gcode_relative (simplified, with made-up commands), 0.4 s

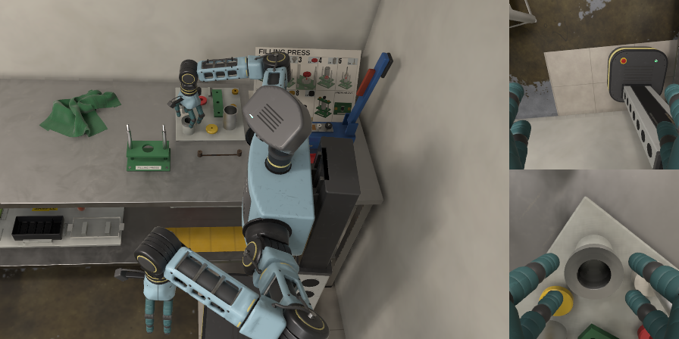R 328 -529 82, 0 0 -100, 69 -72 0, 56, tips 19 -36 131, 19 36 131, -19 36 131, -19 -36 131. L 303 341 391, 0 0 -100, -1 -100 0, 112, tips 19 66 131, 19 -66 131, -19 -66 131, -19 66 131. Base. Camera 203 808 1450, -7 -63 -78, -99 -1 10

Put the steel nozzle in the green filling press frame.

T1 G91 G1 X-0.5 Y-0.4 Z-9.8 A-0.3 B0.7 C0.0 S43.1
T1 M100 (thumb) 0.0 8.4 -0.3
T1 M100 (index) 0.0 -11.6 -1.0
T1 M100 (middle) 0.0 -11.6 -1.0
T1 M100 (ring) 0.0 11.6 -1.0
